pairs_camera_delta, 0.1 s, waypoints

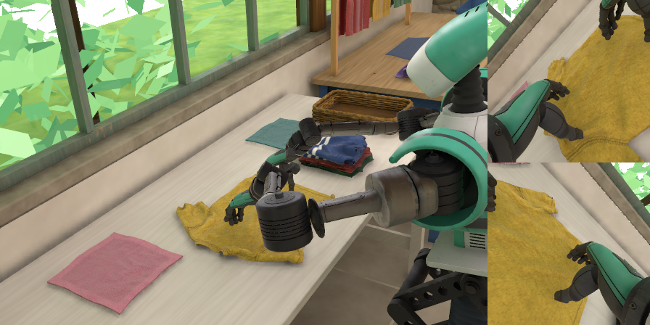R 103 76 1684, 7 89 46, -89 -15 43, 77, tips 15 0 125, 21 91 126, 4 94 125, -12 93 122, -28 93 108. L 21 171 1504, 7 89 46, 70 28 -65, 84, tips 15 1 125, 21 -97 126, 4 -98 126, -13 -97 122, -28 -101 104. Base. Camera 880, -7 -89 -45

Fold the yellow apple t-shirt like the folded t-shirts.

R: position x=+32 y=-7 z=-10 rotation rx=+0.1 ry=+1.9 rz=+1.0 grip=-9 thumb thumb_x=+0 thumb_y=+4 thumb_z=+0 index index_x=+0 index_y=-4 index_z=+0 middle middle_x=+0 middle_y=-6 middle_z=+0 ring ring_x=+0 ring_y=-4 ring_z=+0 little little_x=+0 little_y=-5 little_z=+2 | L: position x=+22 y=+1 z=-25 rotation rx=+0.0 ry=+1.1 rz=+0.6 grip=-12 thumb thumb_x=+0 thumb_y=-6 thumb_z=+0 index index_x=+0 index_y=+7 index_z=+0 middle middle_x=+0 middle_y=+7 middle_z=+0 ring ring_x=+0 ring_y=+9 ring_z=+0 little little_x=+0 little_y=+9 little_z=+4 | base forward=+0 left=+0 turn_left=+0.0
